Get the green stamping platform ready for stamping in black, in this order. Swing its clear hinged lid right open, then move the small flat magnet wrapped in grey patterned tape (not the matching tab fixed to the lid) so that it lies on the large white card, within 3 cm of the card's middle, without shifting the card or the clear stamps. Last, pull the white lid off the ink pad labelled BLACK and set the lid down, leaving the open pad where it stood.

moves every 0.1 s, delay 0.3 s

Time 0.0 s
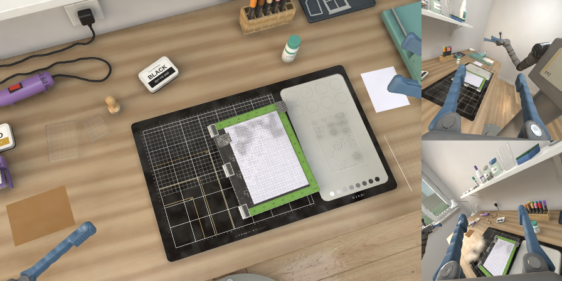C572 R588658339412507548547537581124e655699239 L466662253588507548548480415124e433706157

hold
R497508501497500499500 L505503505496497500500
R492520502492501499500 L514507513491492499500
R487531504488501498500 L522510519486489499500
R484537504486502497500 L525512522483486499500
R484539504485502497500 L525512523482485499500
R484539504485502497460 L525512523482485499460e510507510
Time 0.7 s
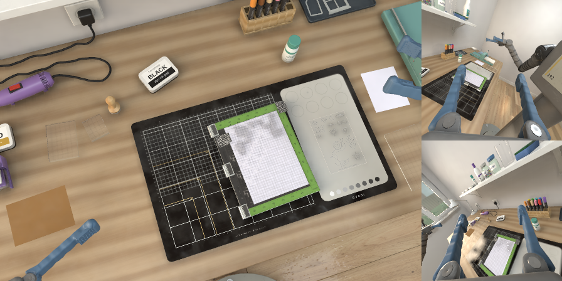C572 R586661340413510548547540578124e655698238 L468664255585509552552475418124e433707157

R484539504485501497460 L525512523483485499460
R484539504485501497460 L525512523483485499460
R484539503485501497460 L526512522483485499460
R485540503485502496475 L526512522483485499460
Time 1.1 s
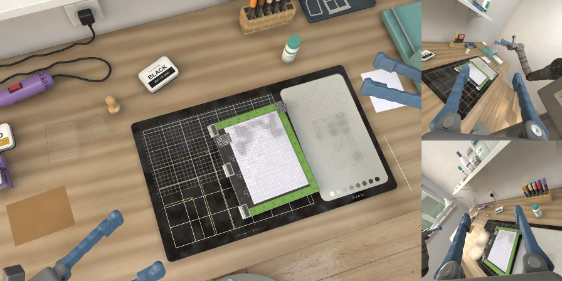C572 R580674341414521547550551570095e656697238 L477668263576520562564458435095e436709159

R485539504485502496500 L525512522482485499500
R484539504485502496500 L525512522482485499500
R484539504485502497500 L525513522482485499500
R484539503485502497500 L526512522483485499500e508492537
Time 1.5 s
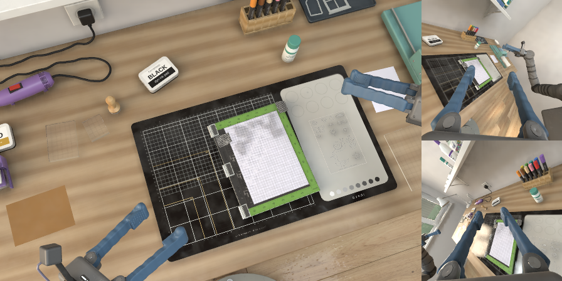C572 R575688342416532543553560559044e658695240 L486672271565532569572446457075e439710166

R485539503484501497500 L525512522483485499500e506488539
R485538503485501497500 L525512522483485499500e500481540
R485538504485502497500 L525513522482485499500e495474541
R484538503485502496500 L526513521482486499500e495469543
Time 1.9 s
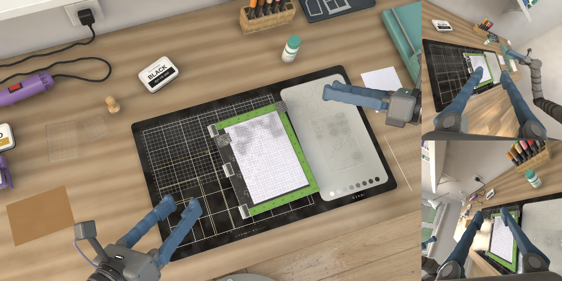C572 R569701343418543538557568547044e658694244 L494677279554546571577439482044e440708176

R484539503485502496500 L526513521482486499500e497467544
R484538503485501496500 L525512521482486499500e500465544
R488531503488501497500 L520510516486488499500e502471535
R493518502 L512506510
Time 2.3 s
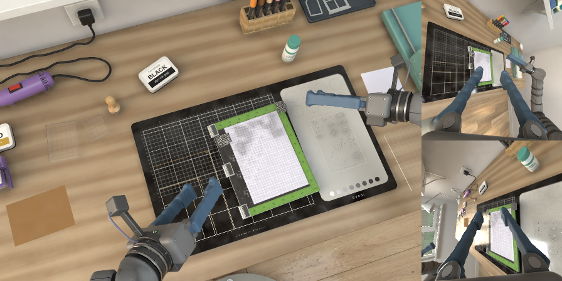C572 R564714344420552531560573533044e657692251 L503681287543560568577436508044e439700190

hold
hold
L500500500
hold
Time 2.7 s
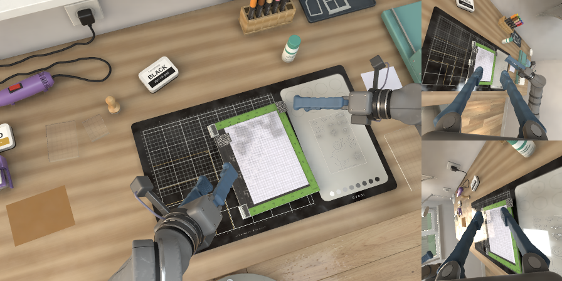C572 R560723345422558525563574524044e654691258 L509684292535569563574438527044e440691203

R499504502 L501501501
R496519511e488510505 L503506504e498497501
R492536520500501500500 L507511508e497494502
R488546525 L508515511e495492503
R487547524 L510516512e496492504
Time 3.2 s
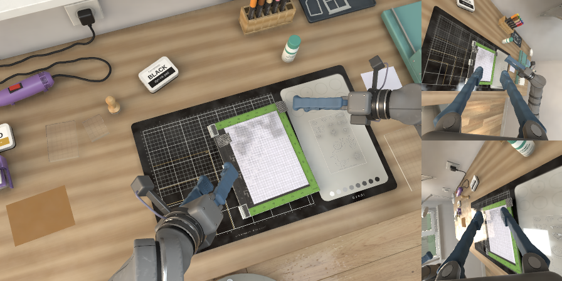C572 R560724345422558525563574523044e654691258 L509684292535569563574438527044e440690203

R489537516 L510516512e497492504
R490526507 L510516512500501500500e497492505
R491515501 L510515512e498491505
R491508498 L509515511e498492505
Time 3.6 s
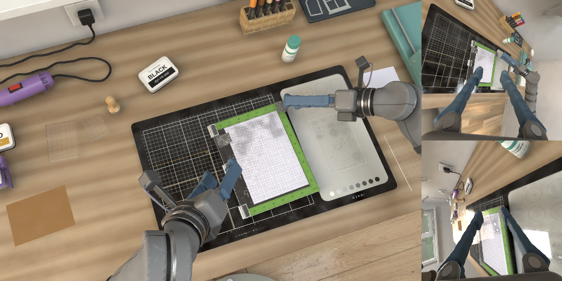C572 R557737352422558525563574523044e646697262 L511689295535569563574438527044e438688204

L506510508e498494503
R497501499
L501501501500500499500
hold
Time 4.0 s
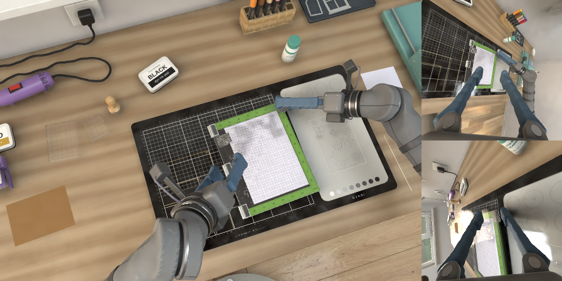C572 R553744354423558525563574523044e642701263 L514694300535569563574438527044e438685206

hold
R492462497500500498500
R483428494501500496500
R474417491502500495500
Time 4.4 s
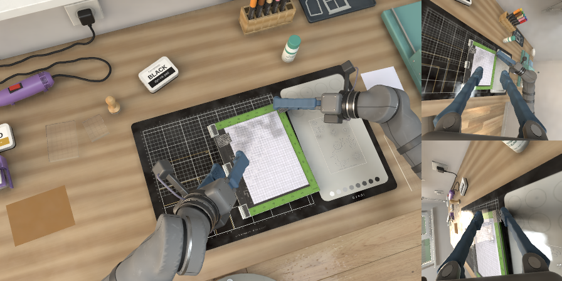C572 R552744354423558525563574523044e641701263 L515695301536569563574438527044e437684206

R468433488502500495500e506476524
R467450488502500495500e497483523
R468458489502500496500
R478471493
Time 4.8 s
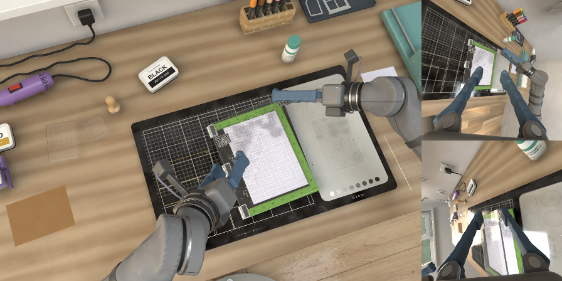C572 R548727352425561526566571523044e646694267 L515695301536569563573438527044e437684206

hold
hold
hold
hold
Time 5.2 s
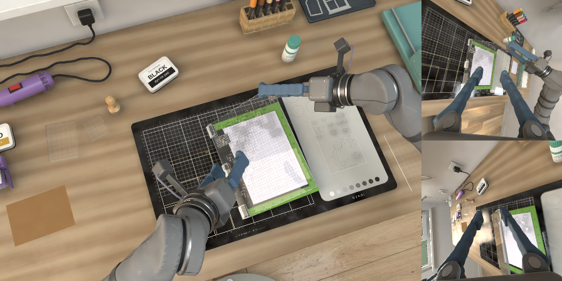C572 R538712348428564528570567525044e645688275 L515695301536569563573438527044e437684206

R484486494500499498500 L502501500
R467473489501499496500 L504502501e499494503
R453465484502500495500 L506503502e498492505
R447467482502500494500 L506502502e498491505
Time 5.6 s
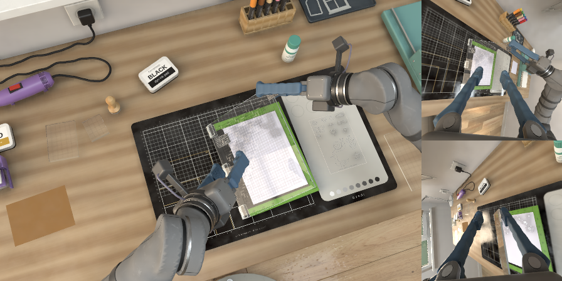C572 R537710348428564528570567525044e644688275 L515695301536569563573438527044e437684206

R444472481502500494500 L507502502e500494505
R441478481502500493500 L504503501e501498502
R439485480503500492500 L491504497
R438491479503500492500 L476506492500500499500
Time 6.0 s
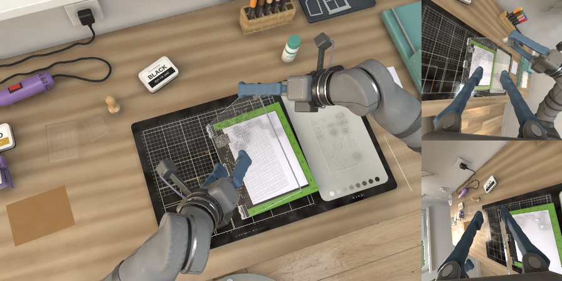C572 R524701343432567529573563526044e637685285 L517696301536569563574438527044e437682207

R437499479503500491500e438489531 L465509488501500498500
R444504481503500492500e448478529 L461513487
R480502493503500494500e487468521 L459518486501500498500
R520498506502499497500e527469507 L458522486
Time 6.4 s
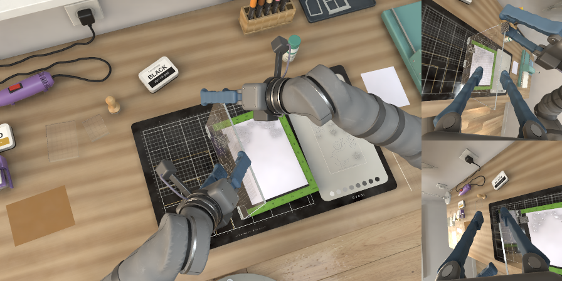C572 R504695336438572531579555528044e618683297 L515697300536569563573438527044e435682206

R547500512502493499500 L458528486500500498500
R551505510504487500463 L458534486500501498500
R541511503506482500500 L459539486501500497500
R531514499507479500500 L461543487501500497500
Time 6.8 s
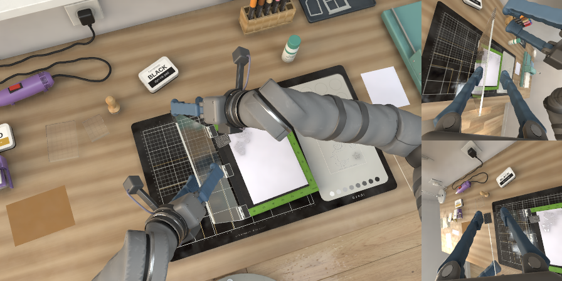C572 R494696333444576534583548530044e609675304 L501702296537568564572436526044e428686192

R524517496508478499500 L465548488501500497500
R521518495508477499500 L469551490501500497500
R520518494509477499500 L475552491
R520518494508477500500 L480550493501499498500
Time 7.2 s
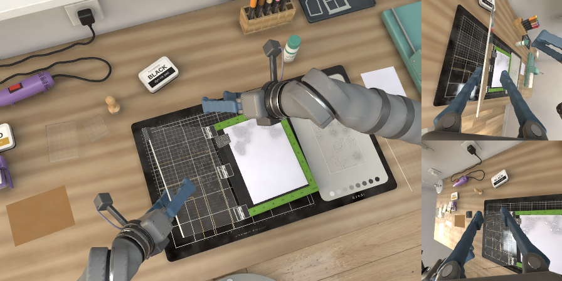C572 R509698335439574527576545547042e628670299 L488715291540566564570433525044e424692177

R520518494508477500500 L486543495
R521518494508477500500 L490536496
R521518494508477500500 L493528498
R521518494508477499500 L495522498
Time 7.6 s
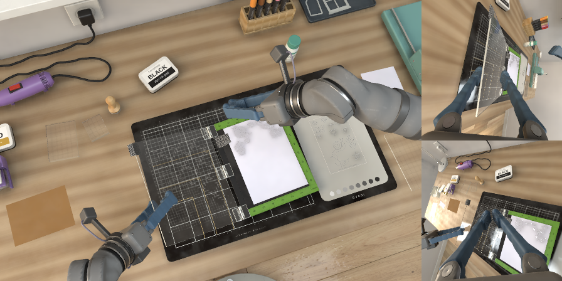C572 R516704333433572518561539570004e638666295 L479732287542564565568431525044e425697166

R521518494509477499500 L494515498
R520518494509477499500 L492507497
R521519494508477499500 L489501496
R521519494508477499500 L486495494
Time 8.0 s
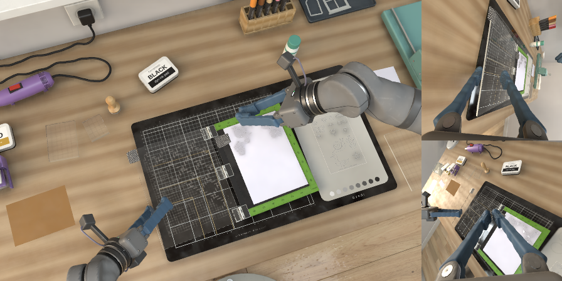C572 R523711331430571506540531586004e644663292 L476743286542563565567430525044e427700163

R521519494508477500500 L483483487
R521519493508477500500 L481469478
R521519494509477499500 L481453474
R521518494509477499500 L485445475
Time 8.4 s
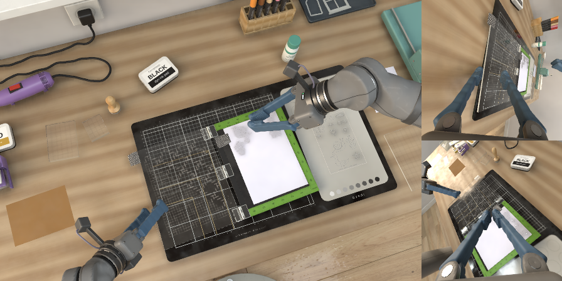C572 R530717330431572495515522596004e647661290 L472744285542563565567430525044e426700161

R521519494509477499500 L492458483500501500500
R521519494508477499500 L497477491
R521519494508477499500
R520518495508478499500
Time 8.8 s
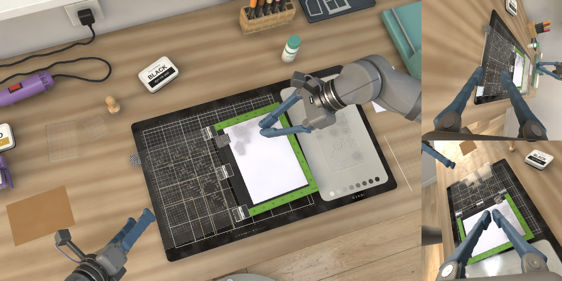C572 R537723328434573484489512599004e647661290 L466731277541563565568431525044e420693153

R514512496506484499500
R508507498
hold
hold
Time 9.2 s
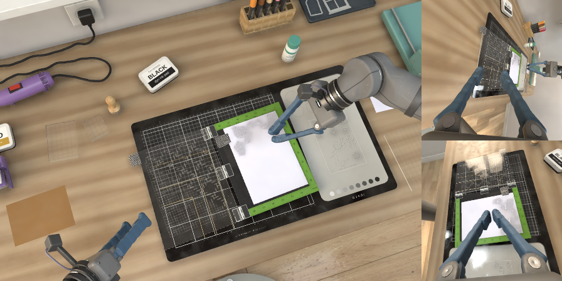C572 R544730326440576474463502593004e646662290 L466725275542564565568431524044e418690152

hold
hold
hold
Re500490504
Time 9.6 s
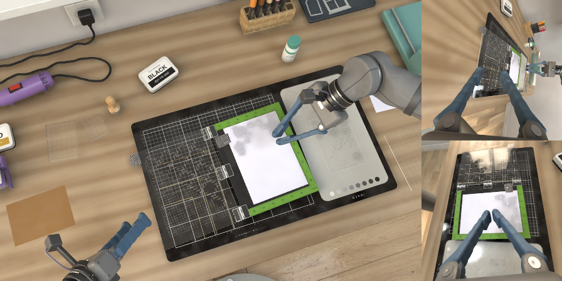C572 R546731325442577472457500590004e646663290 L466725275542563565568431524044e418690152

Re500484506
Re500481507
Re499483506
Re499484506
Re498485505
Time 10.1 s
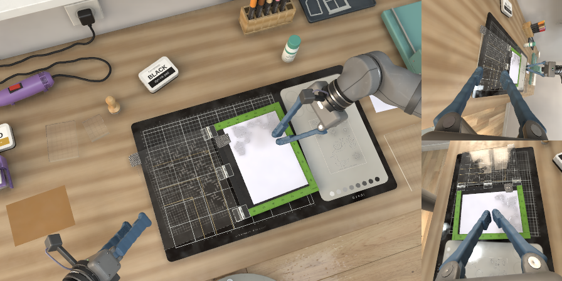C572 R546731325442577472456500590004e646660291 L466725275542563565568431524044e418690152

Re498485505
Re498486505
Re498487505
Re498488504
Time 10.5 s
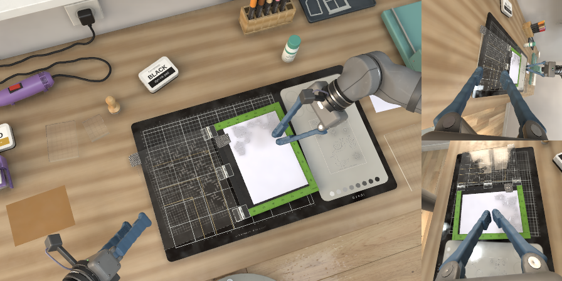C572 R546731325442577472457500590004e645655293 L466725275542564565568431524044e418690152

Re497488504
Re497488504
Re497488504
Re497488504
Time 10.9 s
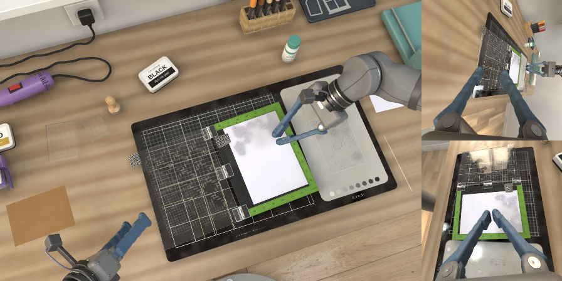C572 R546731325442577472457500590004e644650295 L466725275542564565568431524044e418690152

Re496488505
Re496487505
R499500500500501501500e496488504 L500500501
R494500501500506503500e501492500 L503501505501503503500
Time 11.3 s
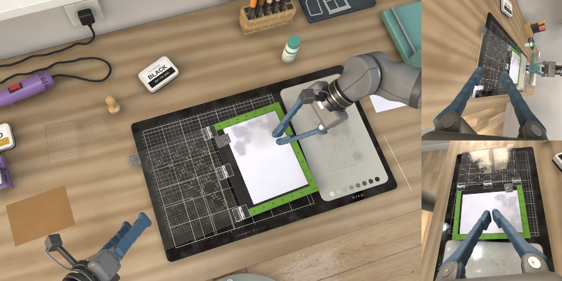C572 R546731325442577472457500590004e643646296 L466725275542563565568431524044e418690152

R488500502499513507500 L507502510503507507500
R484500504499519509500 L510503514504510509500
R483500505499521511500 L511504516504511510500
R482500505500522511500 L510504517504512511500
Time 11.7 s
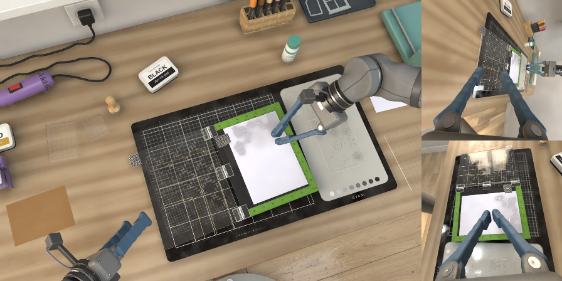C572 R545731326440576474460499592004e642642298 L466725276542564565569432523044e418690152

R482500505500522511500 L511504517504512511500
R482500504499523511500 L511503516505512511500
R482499504499523510500 L510503516505511511500
R483500504499524508500 L511503516505511511500
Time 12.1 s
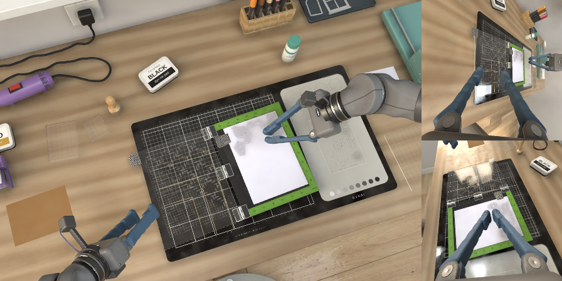C572 R539732327427567489483497598004e646643295 L470726281542566562579440510044e418690160

R484500503499524507500 L511504516504511510500
R484500502498524505500 L511504516504511510500
R485500501498524504500e487494511 L511504516504511511500
R486499501498525501500e485496513 L511503517505512511500
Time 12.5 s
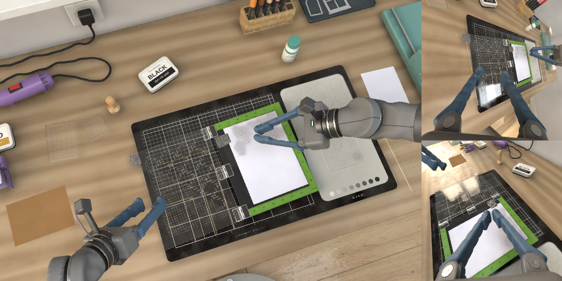C572 R533732328420559509510498599004e648645293 L473728287542568560587450496044e418688168

R489502500497525499500e484502512 L510504516505512511500
R491503499496524497500e482505513 L511503516505512510500
R491504498495524495500e478506515 L510504516504511510500
R492503497495523494500e473505517 L511503517504511511500
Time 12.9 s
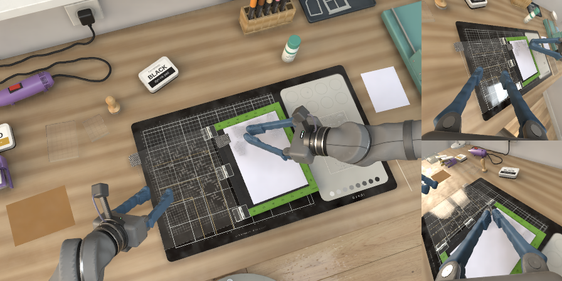C572 R528731329423556530537502593004e644644296 L477729293542570558591462481044e420687176

R492503496494523493500 L511504516505511511500
R493502496494523493500 L510504516505511511500
R493502495494523493500 L511504516505511510500
R493502495494523492500 L510504517504511511500
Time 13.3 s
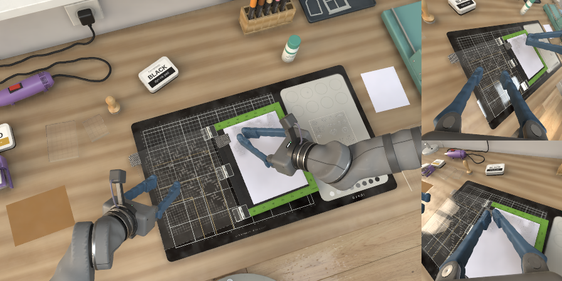C572 R525732328436562546561505579004e637646301 L480730298540573555591474467044e421684184

R492502495494523492500 L511504516504512511500
R492502495494523492500 L511503516505512511500
R493502495495522493500 L510503516505511510500
R495501497496516495500 L508502512503508507500
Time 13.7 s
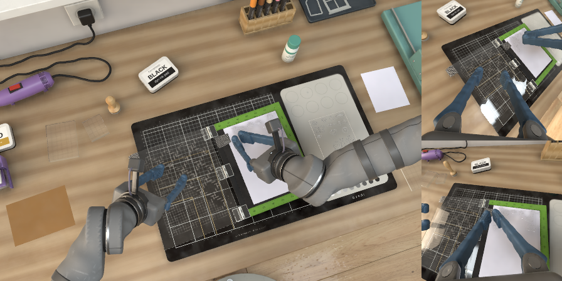C572 R522733326455570555580504560004e625647307 L484731304538575554588488454044e424682191

R497500498498509497500
hold
hold
R500500501
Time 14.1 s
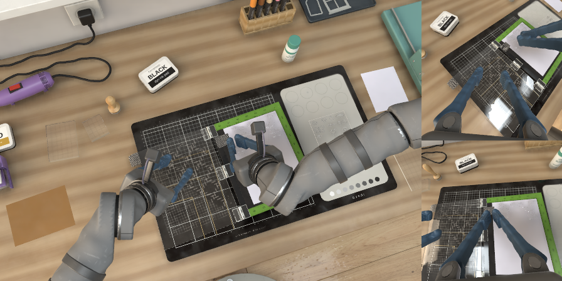C572 R520734325473576559592501540004e610649312 L487733309537577553583499444044e427679198

hold
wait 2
R500501501
hold
hold
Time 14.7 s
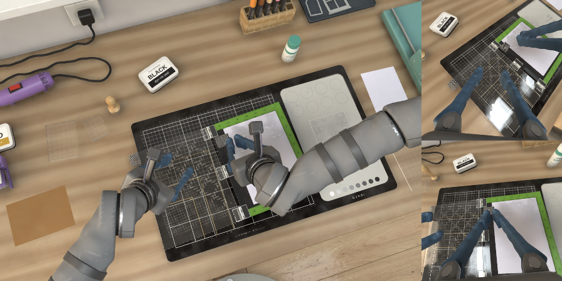C572 R520734325475577559592500539004e608649312 L487733309537577553582499443044e427679199

hold
R494509516500502500500
R487518531500503500500
R483524540500503500500e478506504
R483525537500502500500
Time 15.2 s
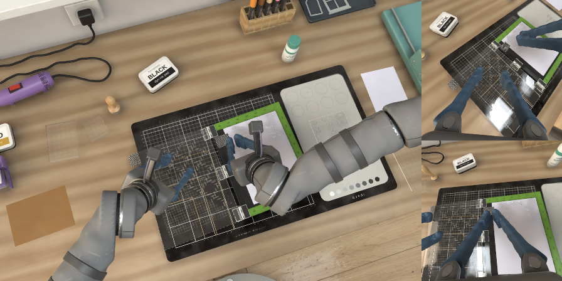C572 R520734325475577559592500539004e608649312 L487733309537577553582499443044e427679199

R489522525
R494519513
R498514504
R499510501
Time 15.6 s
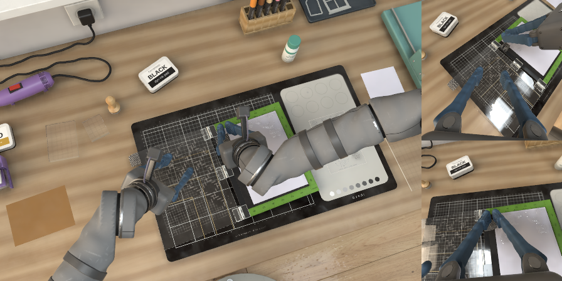C572 R514742337478577560594500535004e602651313 L487733309537577553582499443044e427679199

R500506500
hold
R500502500
hold
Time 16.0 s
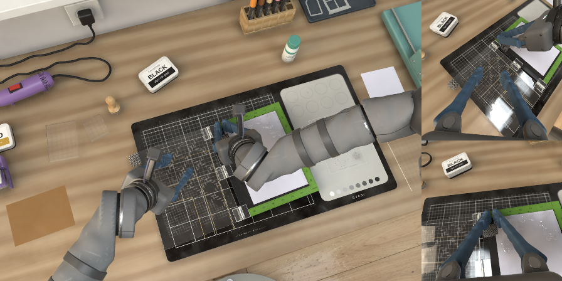C572 R513746339477577560594500535004e599654313 L487733309537577553582499443044e427679199

hold
R500501500
R501500499
R502499497
R502499494
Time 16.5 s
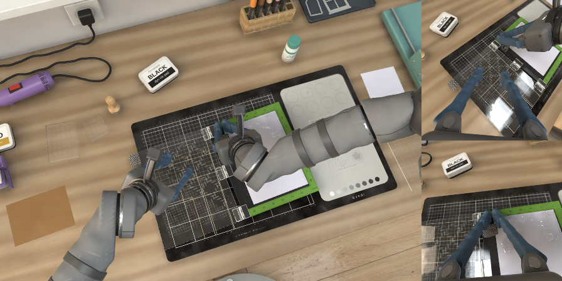C572 R513746339477576560594500535003e599654313 L487733309537577553582499443044e427679199

R503500492
R502500492
hold
R499499497
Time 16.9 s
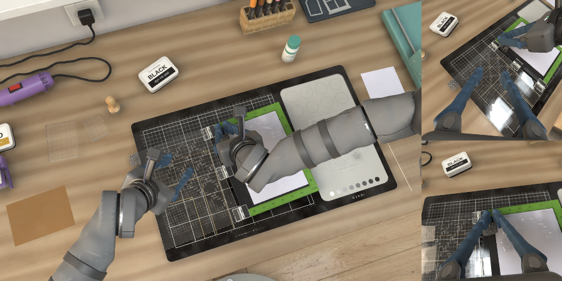C572 R514746338477577560594500535004e599654313 L487733309537577553582499443044e427679199

R494500498
R490500497
R491500497
R495500497
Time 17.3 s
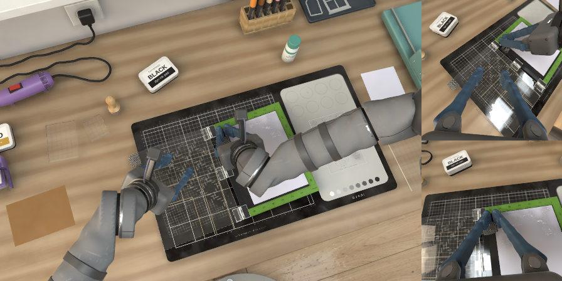C572 R514746336477577560594500535004e600654313 L487733309537577553582499443044e427679199

R499501496
R502501494
R502501492
R503500491500499500500
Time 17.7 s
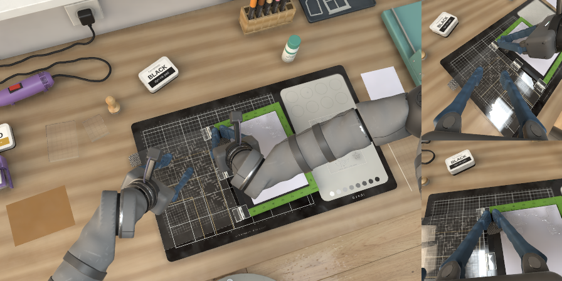C572 R512746335477577560594500535004e597655313 L487733309537577553582499443044e427679199

R501500491500493500500
R500500490500487500500
R499500491500481500500
R499500490500479500500
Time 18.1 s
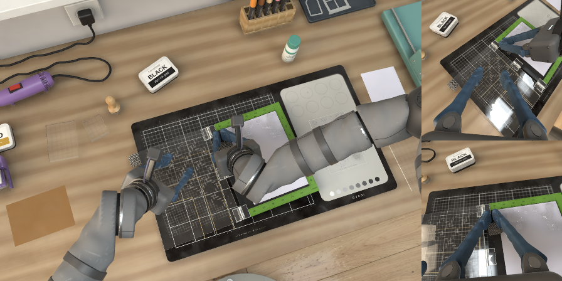C572 R512746332477576560593500536004e598655313 L487733309537577553582499443044e427679199

R499500489500478500500
R500500490500479500500
R500500492499485501500
hold
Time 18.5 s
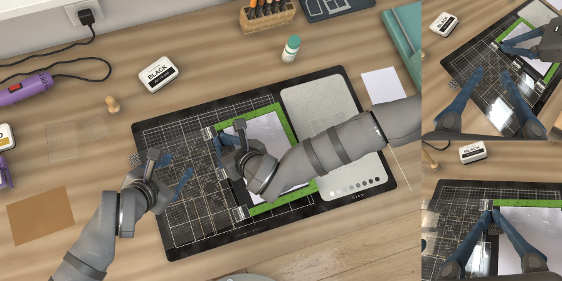C572 R512746329465576554584500554004e603654312 L487733309537577553582499443044e427679199

hold
R500499500500499500500
hold
hold
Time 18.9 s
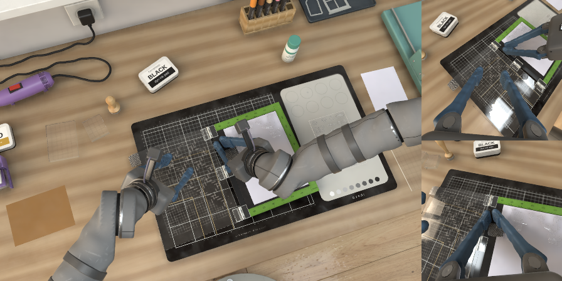C572 R512746327457577548574500567004e609651312 L487733309537577553582499443044e427679199

R498498499503494497500e495494502
R498497497506489494500
R498496494508484493500
R499498491507481494500
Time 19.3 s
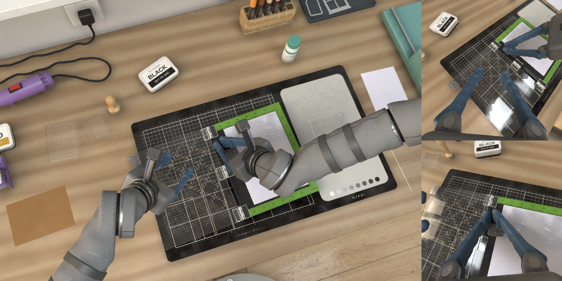C572 R512746327456577547574500568004e610651311 L487733309537577553582499443044e427679199

R500499490507480496500e511498497
R500499490507480496500e515502496
R501500490507480496500
R501499490507480496500
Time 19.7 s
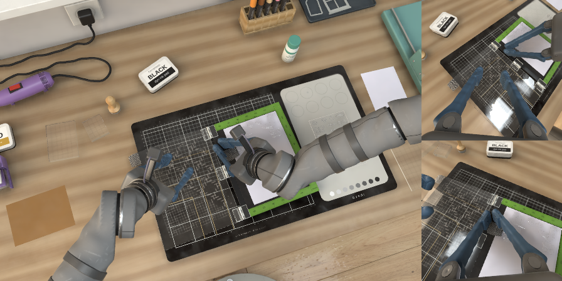C572 R512745325453576545559489580004e609649312 L487733309537577553582499443044e427679199

R500499490507480496500e512498496
R500500490506481497500e513500496
R500502493504486498500e510503496
R500503496
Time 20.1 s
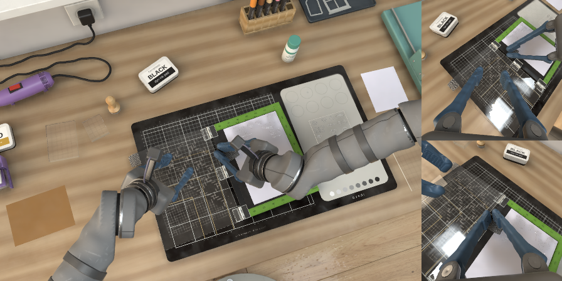C572 R512745322447574540539479590004e613648311 L487733309537577553582499443044e427679199

R502503499
R504502500
R506501500
R505500499
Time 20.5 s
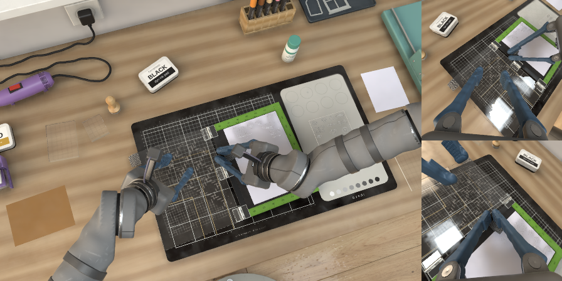C572 R512745319443574535524474593004e616649310 L487733309537577553582499443044e427679199

hold
R502500500
hold
hold
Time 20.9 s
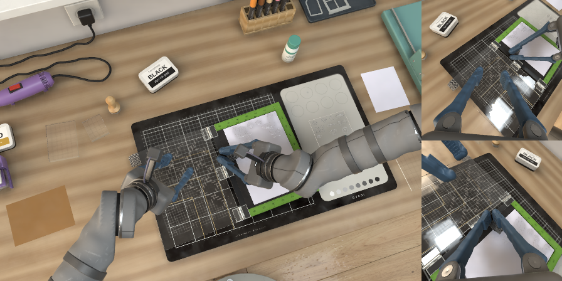C572 R514746319443574535524474594004e618649309 L487733309537577553582499443044e427679199

R500500500
hold
hold
hold
R499500499
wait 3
R499497500
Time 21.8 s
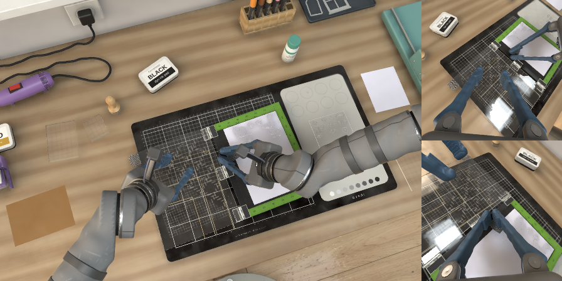C572 R514746319443574535524474594004e618649309 L487733309537577553582499443044e427679199

R499495504
R502495518
R506497531
R507501529
R505504517
